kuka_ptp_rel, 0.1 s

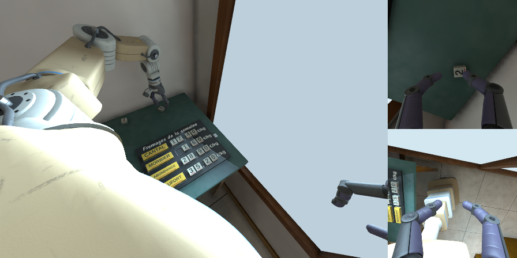R joints 139 25 -112 127 -63 35 -68, 293 -180 1134, 0 0 -100, -18 -98 0, 40, tips 0 -29 146, 0 28 147. L joints 95 57 -120 58 -69 16 15, 391 567 918, 0 -1 -100, -21 98 -1, 41, tips 0 29 146, 0 -28 146. Torso joints 572. Base. Head 40 52. Camera 75 51 1434, 47 39 -79, 64 -77 0

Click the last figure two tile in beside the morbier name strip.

R: PTP_REL {A1 0.02, A2 0.01, A3 0.03, A4 0.06, A5 0.01, A6 0.00, A7 0.06}
R: GRIP(39.9)
L: PTP_REL {A1 -0.98, A2 -1.10, A3 -0.45, A4 -2.87, A5 0.55, A6 1.36, A7 -0.41}
L: GRIP(40.6)
